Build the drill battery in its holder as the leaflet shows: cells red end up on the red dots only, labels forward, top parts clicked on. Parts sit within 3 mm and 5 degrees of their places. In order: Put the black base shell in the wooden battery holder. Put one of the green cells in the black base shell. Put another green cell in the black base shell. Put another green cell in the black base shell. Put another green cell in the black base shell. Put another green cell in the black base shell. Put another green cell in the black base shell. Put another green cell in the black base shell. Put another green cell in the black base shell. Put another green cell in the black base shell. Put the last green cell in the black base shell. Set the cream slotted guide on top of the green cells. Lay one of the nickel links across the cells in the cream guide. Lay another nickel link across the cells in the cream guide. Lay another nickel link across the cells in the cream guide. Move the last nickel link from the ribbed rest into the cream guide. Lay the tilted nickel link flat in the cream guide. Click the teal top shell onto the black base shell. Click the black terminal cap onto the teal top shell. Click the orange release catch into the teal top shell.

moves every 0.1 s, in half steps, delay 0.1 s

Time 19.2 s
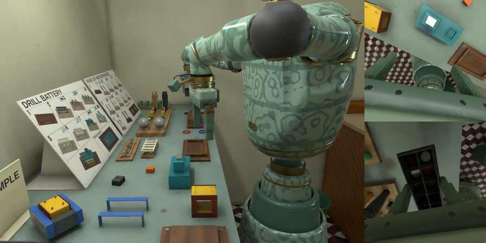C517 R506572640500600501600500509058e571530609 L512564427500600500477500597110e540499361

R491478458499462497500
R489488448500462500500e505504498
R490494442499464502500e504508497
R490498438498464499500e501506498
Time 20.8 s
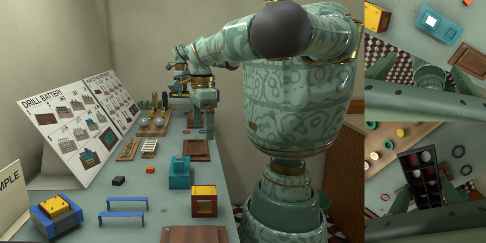C517 R496568589501600501533499594058e564527610 L512564427500600500477500597110e540499361

R488498437498464499500
R488498437498464499500
R487498434497462501500
R487498434497462501500e452464499
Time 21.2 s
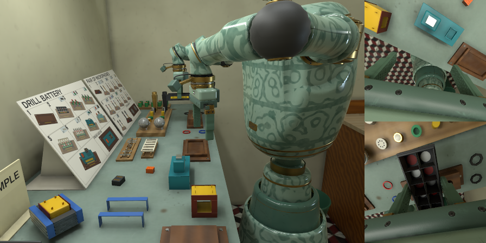C517 R493568575500600501506499600058e555522611 L512564427500600499477500597110e540499361

R486498436497464501500
R486498436497464501500
R488496437499464502500
R488496437499464502500
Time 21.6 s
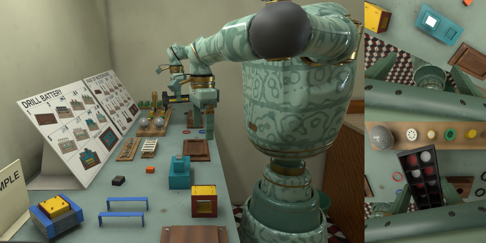C517 R491568561500600501477499597058e543508610 L512564427500600499477500597110e539499361

R486498436498464499500
R484498435497462501500
R487498434497462501500
R487498434497464501500
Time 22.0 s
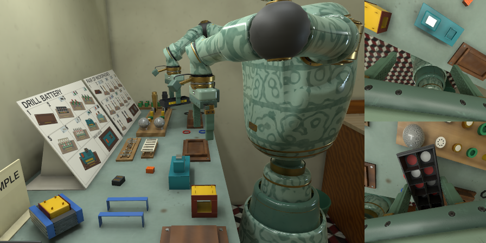C517 R488567547500600501451499587058e527486601 L512564427500600499477500597110e539499361

R487498434497464501500e446480450
R487498434498464499500e450488452
R487498434498462499500
R487498434497462501500
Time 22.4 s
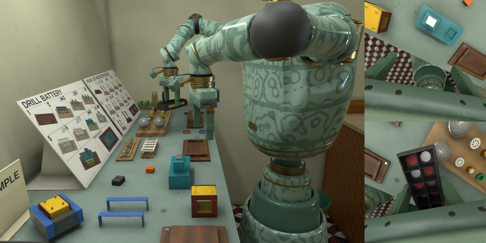C517 R485568533500600501429499570058e515480589 L512564427500600499477500597110e539499361

R487498434497464501500
R487498434497464501500
R484498435497464501500
R486500436497464501500
